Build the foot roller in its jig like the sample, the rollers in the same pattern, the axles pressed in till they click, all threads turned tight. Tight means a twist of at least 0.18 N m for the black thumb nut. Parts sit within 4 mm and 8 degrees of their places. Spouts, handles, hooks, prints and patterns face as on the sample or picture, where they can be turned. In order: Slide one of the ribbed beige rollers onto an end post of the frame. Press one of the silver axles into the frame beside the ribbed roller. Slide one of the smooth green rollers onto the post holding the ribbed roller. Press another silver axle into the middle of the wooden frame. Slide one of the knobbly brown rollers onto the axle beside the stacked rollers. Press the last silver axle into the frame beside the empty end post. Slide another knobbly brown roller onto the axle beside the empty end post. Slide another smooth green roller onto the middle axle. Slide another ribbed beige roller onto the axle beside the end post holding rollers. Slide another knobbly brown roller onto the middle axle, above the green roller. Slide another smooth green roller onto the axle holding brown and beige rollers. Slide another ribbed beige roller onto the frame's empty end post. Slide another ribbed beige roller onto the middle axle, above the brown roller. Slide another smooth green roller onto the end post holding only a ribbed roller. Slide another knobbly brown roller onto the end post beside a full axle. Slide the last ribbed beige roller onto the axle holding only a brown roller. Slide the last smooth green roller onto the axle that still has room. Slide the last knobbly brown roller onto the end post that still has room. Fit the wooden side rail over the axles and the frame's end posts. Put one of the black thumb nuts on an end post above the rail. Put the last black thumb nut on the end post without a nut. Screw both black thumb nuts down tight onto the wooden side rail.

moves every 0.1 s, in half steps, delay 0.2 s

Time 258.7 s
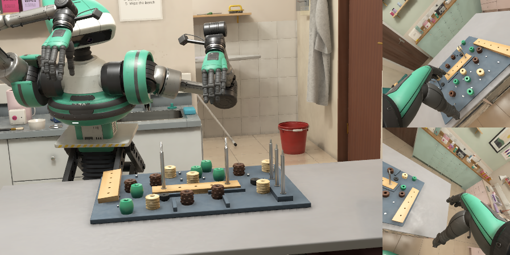C512 R403543651500600501486501401096t515488623i521606624m504606625r487607622l472604602e325512696 L509565660500600500515500599096t515512623i521394624m504394625r487393622l472396602e526575744

hold
B500502501
B501509503
B502517506
B502526510
B502534513
B503541516
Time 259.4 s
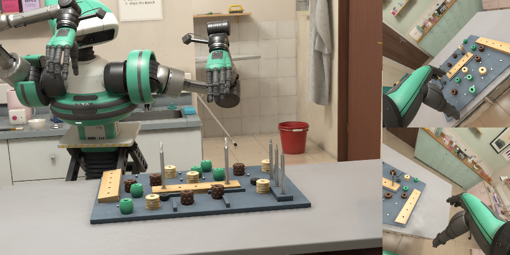C512 R409543650500600501487501401096t515488623i521606624m504606625r487607622l472604602e329512695 L514565661501600500513500599096t515512623i521394624m504394625r487393622l472396602e529575744

B504546518
B504551519
B504554520
B504556522
B504557522
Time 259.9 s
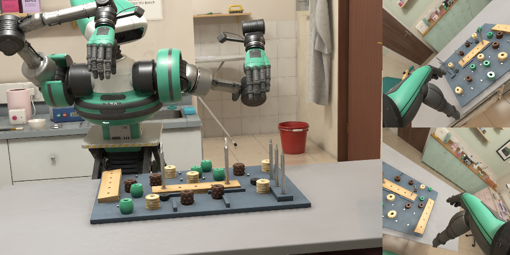C512 R440544646500600501493501400096t515488623i521606624m504606625r487607622l472604602e355512686 L545565663501600500507500600096t515512623i521394624m504394625r487393622l472396602e553575747

B504557522
B504555521
B504551520
L497498501 B504547518
B503541516
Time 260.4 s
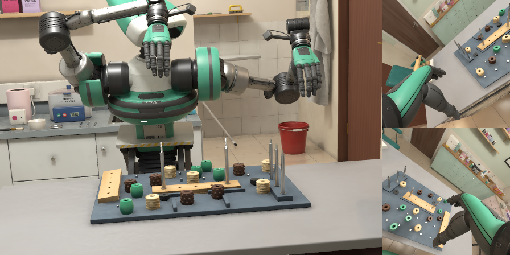C512 R481544644500600501502501400096t515488623i521606624m504606625r487607622l472604602e392512676 L583565669500600500499500600096t515512623i521394624m504394625r487393622l472396602e583575754

B503535513
B502527510
B502519507
B501511504
hold
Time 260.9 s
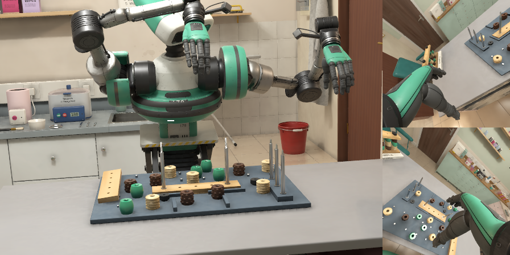C512 R506544644499600501507501400096t515488623i521606624m504606625r487607622l472604602e417512671 L607566675500600500494500600096t515512623i521394624m504394625r487393622l472396602e604575760

hold
hold
hold
hold
hold
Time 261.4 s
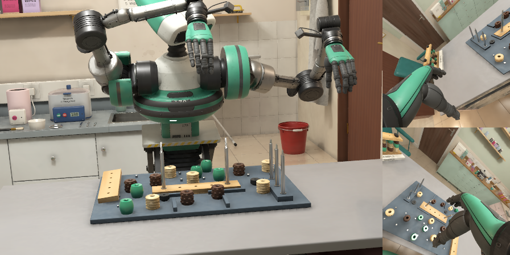C512 R507543644500600501507501400096t515488623i521606624m504606625r487607622l472604602e421512671 L608565675501600500493500600096t515512623i521394624m504394625r487393622l472396602e607575760

R501500503501500498500
R503506506505498496500
R511512513512498490500e495506497
R521518520517496484500e491508495
R528522528523496478500e488512493
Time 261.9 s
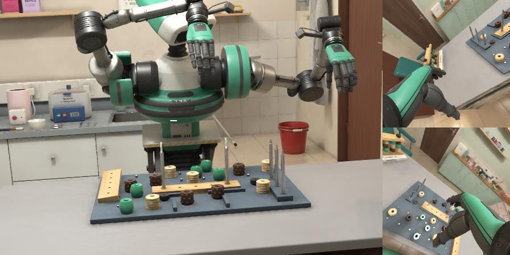C512 R508545645502600503508503400096t515488623i521606624m504606625r487607622l472604602e421513671 L608565675500600500493500600096t515512623i521394624m504394625r487393622l472396602e607575760

R532524537530496473500e487516491
R535524548540496467500e482522488
R541518558547498462500e480526487
R545510565554502458500e477528488
R547496570563506454500e475532487
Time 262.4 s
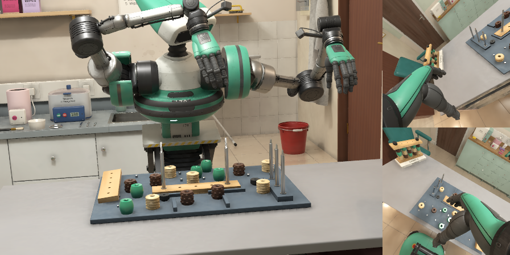C512 R518551656525591532515529405096t515488623i521606624m504606625r487607622l472604602e417516668 L608565675500600500493500600096t515512623i521394624m504394625r487393622l472396602e607575760

R546478572571512452500e473534488
R541462567579516449500e470538489
R537442554588522449500e470542489
R530424534596528451500e464546490
R520412509604534453500e466550491
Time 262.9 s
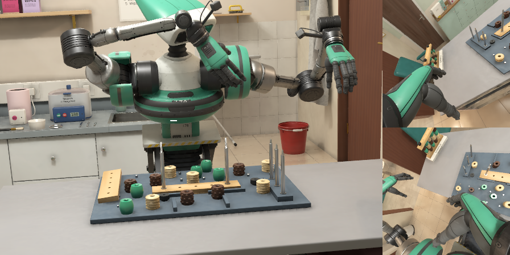C512 R531544676561537570529572437096t515488623i521606624m504606625r487607622l472604602e411525665 L608565675500600500493500600096t515512623i521394624m504394625r487393622l472396602e607575760

R511402474612538455500e465548493
R499394438618542456500e470544497
R484394406624546459500e470540500
R468400377628546459500e477536501
R453422359633542459500
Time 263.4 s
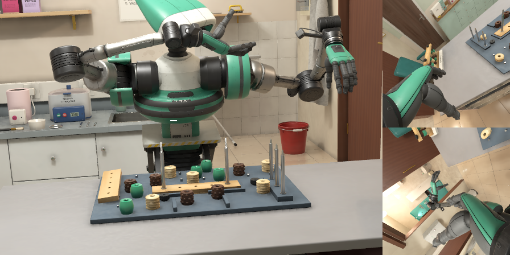C512 R536514669578446531554584509096t515488623i521606624m504606625r487607622l472604602e403536663 L608565675500600500493500600096t515512623i521394624m504394625r487393622l472396602e607575760

R435448350634540460500
R423484350634538460500
R416518360633536458500e480536503
R413552379631536459500
R412578401627534461500
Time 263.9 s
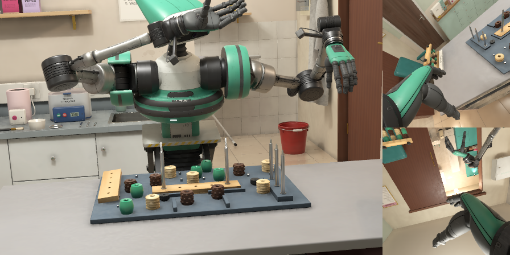C512 R519501626548452427587513548096t515488623i521606624m504606625r487607622l472604602e396543665 L608565675500600500493500600096t515512623i521394624m504394625r487393622l472396602e607575760

R415594430621534465500
R421604458614536468500
R424606482608538471500
R427602502599538476500
R428594516589538482500e484518509
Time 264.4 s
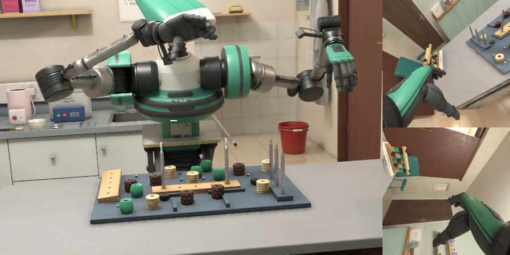C512 R496528605517545412588453493096t515488623i521606624m504606625r487607622l472604602e391551667 L608565675500600500493500600096t515512623i521394624m504394625r487393622l472396602e607575760

R430580526578540485500e486516509
R432566530569540489500e485508510
R436554531558538493500e488506510
R441546530549536497500e492506507
R448536529543532500500
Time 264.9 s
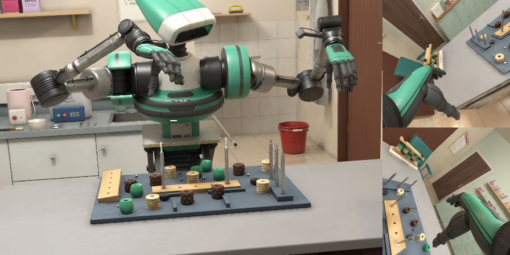C512 R476553613505593463567470432096t515488623i521606624m504606625r487607622l472604602e386555670 L608565675500600500493500600096t515512623i521394624m504394625r487393622l472396602e607575760

R456526527536528501500
R463520523527524501500
R471514521520518501500
R480510516515512501500
R489504508511508501500
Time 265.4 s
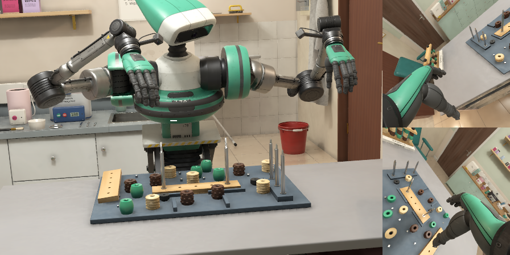C512 R463562621500600496545496411096t515488623i521606624m504606625r487607622l472604602e383556672 L608565675500600500493500600096t515512623i521394624m504394625r487393622l472396602e607575760

R495502502
hold
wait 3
L498500499
L494502494500500504500
L490502490499500506500e501506494
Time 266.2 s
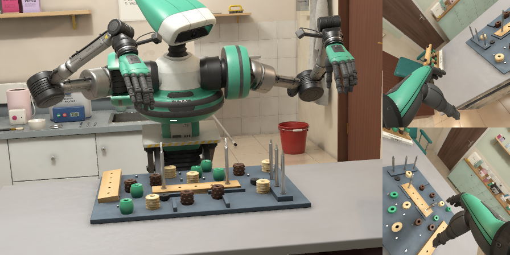C512 R461563623499600502541502409096t515488623i521606624m504606625r487607622l472604602e382556673 L608565675500600500493500600096t515512623i521394624m504394625r487393622l472396602e607575760

Re504506497 L486502488498498508500e501510485
L480504482499498511500e503508481
L475506480500500513500e503512481
L470506475499500515500e503512477
L465504472499498515500e503512472
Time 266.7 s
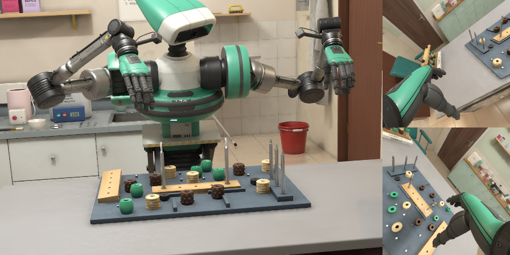C512 R461563623499600502541502409096t515488623i521606624m504606625r487607622l472604602e383557672 L605566672494600500492500600096t515512623i521394624m504394625r487393622l472396602e607577758

L459502471500498518500e503512472
L455500469500500521500e503510468
L452500467500500521500e504508463
L447498467501498519500e503508461
L444494468504498518500e503504456
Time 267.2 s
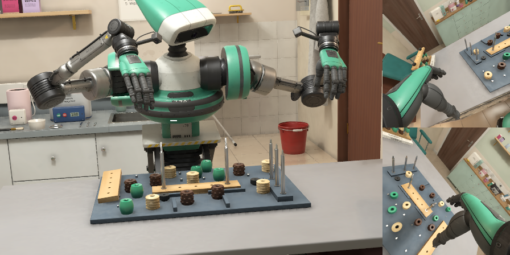C512 R461563623499600502541502409096t515488623i521606624m504606625r487607622l472604602e383556672 L594567665478598499491499600096t515512623i521394624m504394625r487393622l472396602e608579750

L443492467504500518500e503500456
L444494468504500518500e502500458
L448494470503500515500e500500457
L452496467503502511500e498504456
L457498466501506507500e496502452
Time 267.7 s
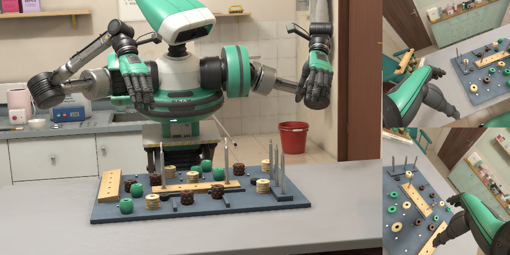C512 R461563623499600502541502409096t515488623i521606624m504606625r487607622l472604602e383556672 L579566656462593502491494599096t515512623i521394624m504394625r487393622l472396602e610580738

L461500463500508504500e494502452
L463500460498512499500e493502449
L463500458496514495500e490500447
L462500457495514493500e489498449
L461498459494516490500e489492449
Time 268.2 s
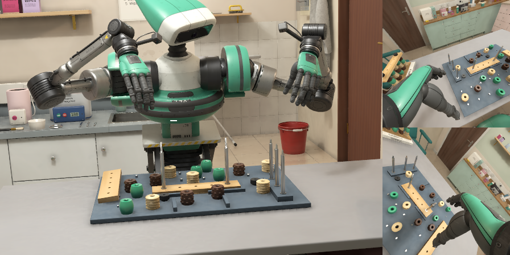C512 R461563623499600502541502409096t515488623i521606624m504606625r487607622l472604602e383557672 L568566646458591506497492600096t515512623i521394624m504394625r487393622l472396602e609579725

L460496461493516487500e489488449
L459496462493516487500e489482453
L460494465492514485500e488478455
L465492468493512483500e489474460
L468492471493512483500e490470463
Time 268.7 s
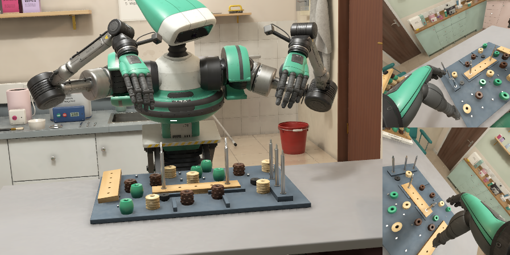C512 R461563623499600502541502409096t515488623i521606624m504606625r487607622l472604602e383557672 L558566635468594508511495599096t515512623i521394624m504394625r487393622l472396602e606576711

L470492475493512483500e491472470
L474492477493510483500e490470472
L479490480495508484500e492468477
L482492483495506484500e492472480
L485492485494506486500e493474483
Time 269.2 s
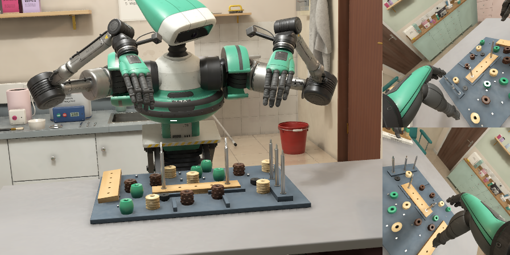C512 R461563623499600502541502409096t515488623i521606624m504606625r487607622l472604602e383556672 L550564627485599506521498598096t515512623i521394624m504394625r487393622l472396602e603568701

L489494487495504488500e492478485
L492494489497502489500e496482491
L495494493498502492500e497484494
L496496495498502495500e499490497
hold
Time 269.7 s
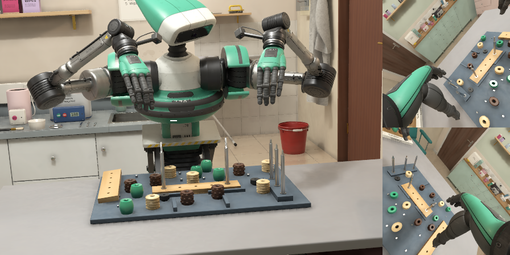C512 R461563623499600502541502409096t515488623i521606624m504606625r487607622l472604602e383556672 L547563623498600503526498597096t515512623i521394624m504394625r487393622l472396602e601561696

hold
R502500501 Lm500501500r500501500
R508508502501502498500t500506501i500494501m500494500r500494500l500496502 L500502500500496500500t500494501i500506501m500506500r500506500l500504502
R514520503500506496500t500511501i500489501m500488500r500488500l500491504 L501508498500490500500t500489501i500511501m500512500r500512500l500509504
R526540502501510494500t500511501i500488501m500488500r500488500 L500518496500482500500t500488501i500512501m500512500r500512500
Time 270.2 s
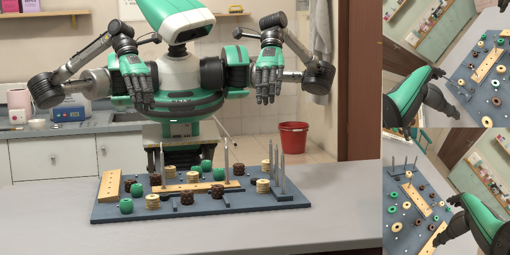C512 R461563623499600502541502409096t515488623i521605624m504606625r487606622l472604602e383556672 L547562622501600502526498597096t515512623i521395624m504395625r487394622l472396602e600560696

R538558502502512492500t500512500i500488500m500488500r500488500l500496502 L501526494498474499500t500487500i500512500m500512500r500512500l500504502
R551572502501514489500t500512500i500489500m500488500r500488500l501494503 L502532492498468499500t500488500i500511500m500512500r500512500l500505503
R558582501503518486500t500512500i500490500m500488500r500488500l501489503 L502534492500464500500t500488500i500510500m500512500r500512500l500510503
R559588504503520486500t500502500i500499500m500497500r500494500 L502536492500462500500t500488500i500511500m500512500r500512500l501515502
R559590504501520485500t500505500i500498500m500499500r500495500l500491500e524540490 L502536492498460499500t500489500i500511500m500512500r500512500l500514501
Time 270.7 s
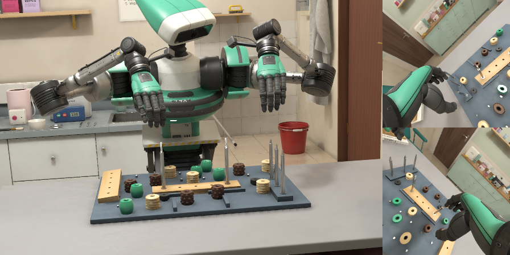C512 R472578624507600503530501405063t515507624i521585626m504586625r488586622l472593608e385562671 L547569620501600502504498600062t515492624i521415626m504414625r488414622l472407608e600561696

R559588504501518485500t500501500i500498500m500498500r500498500l500499500 L502536492498460499500t500491500i500512500m500512500r500512500l500512500
R554586504502518488500t500504500i500496500m500495500r500497500l500496500 L500536491501462498500t500491500i500511500m500510500r500510500l500512500
R548578503502516488500t500504500i500495500m500495500r500498500 L500536491501462498500t500492500i500506500m500505500r500505500l500505500
R539566503501512489500t500503500i500498500m500499500 L502536492498462499500t500499499i500503499r500503500l500505500
R526546502501508494500t500510499i500495499m500498499 L502532492498466499500t500494498i500506498m500504499
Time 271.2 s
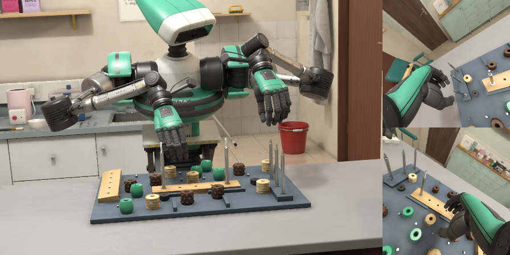C512 R488602625521598504513501401052t515513624i521581626m504580625r488579622l473581609e392574668 L548579618501600502467499594029t515476625i521432626m504433625r488432622l473429609e598564692

R517528502500506496500t500501500i500499500m500499500 L501528494501470498500t499500500i500501500m500501500
Rt500506500i500495500m500497500 L502520496500478500500t500495500i500502500m500501500e490500490
R501502498t500497500i500501500m500499500 L501512498500488500500t501490498i500504499m500502499
R500500500 L501504498500494500500t500500501i500499500m500499500
Rm500501500 Lt500503501i500497501m500499500
